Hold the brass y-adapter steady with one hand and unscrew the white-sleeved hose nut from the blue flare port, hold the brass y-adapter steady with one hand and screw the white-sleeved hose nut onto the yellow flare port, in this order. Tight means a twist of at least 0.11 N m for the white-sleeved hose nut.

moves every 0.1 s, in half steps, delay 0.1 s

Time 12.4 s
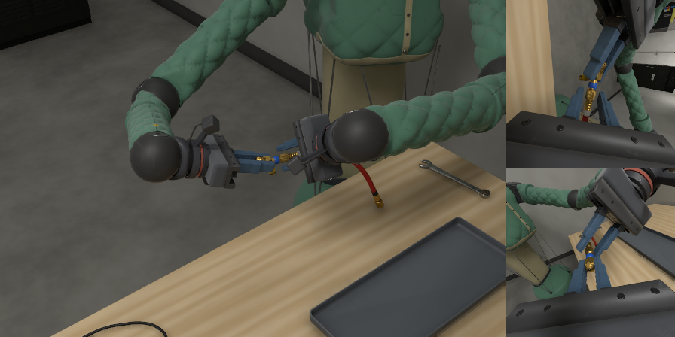C537 R499669479590532530532499405015e429690582 L505670483445559559479422559027e626661537

L504500497420502472500
L504498495423502471500
L504496495421502470500e516440494
L504496495421502470500
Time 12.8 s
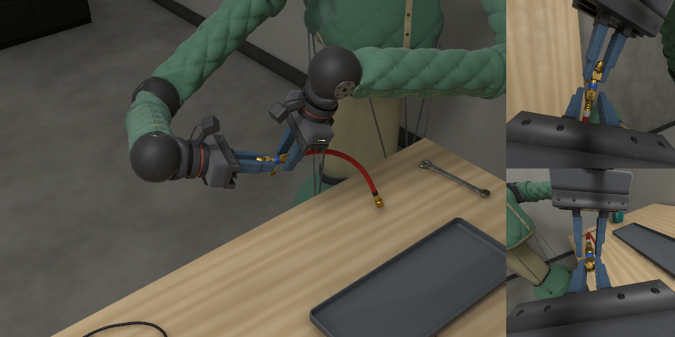C537 R499669479590532530532499405015e429690582 L505671482463593507469480593027e636647534

L504496495418502471500
L505492494418502471500
L505492498423502471500
L504492497421502470500
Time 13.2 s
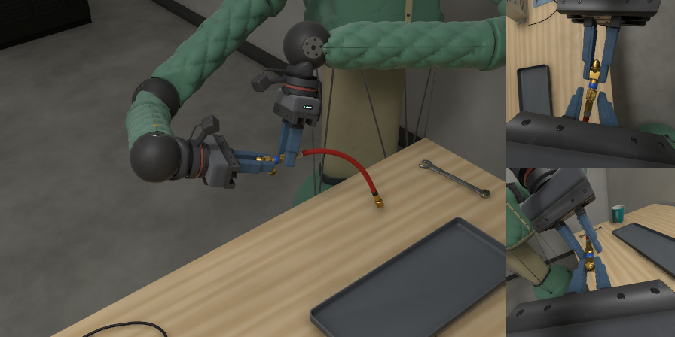C537 R499669479590532530532499405015e429690581 L506671480480587455472539588027e640633533

L504492497418500471500
L504490497418500471500
L504488497421502470500
L502488501428502474500e436462509
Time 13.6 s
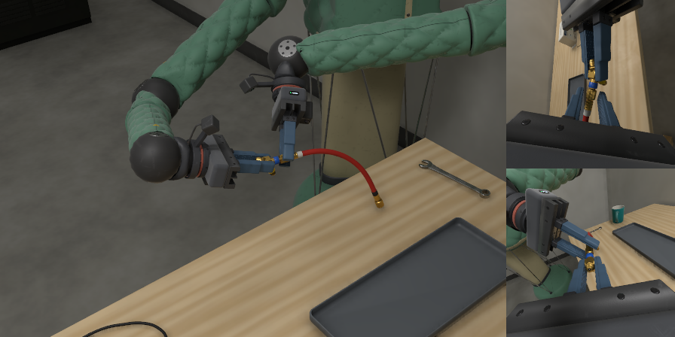C537 R499670479590532530532499405015e429690581 L506670479494551414485584551027e634621534

L501490503443500479500e426444515
L501490503462500486500e434444517
L502492501483500494500e462472510
L504496502496500500473e481502502
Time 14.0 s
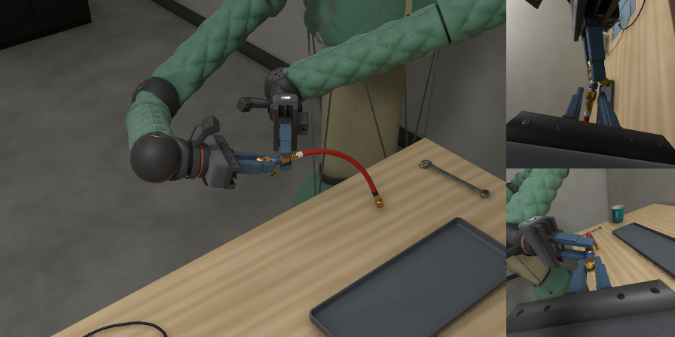C537 R499670479590532530532499405015e429690581 L506669479497515401498599515027e623608537

hold
hold
hold
hold
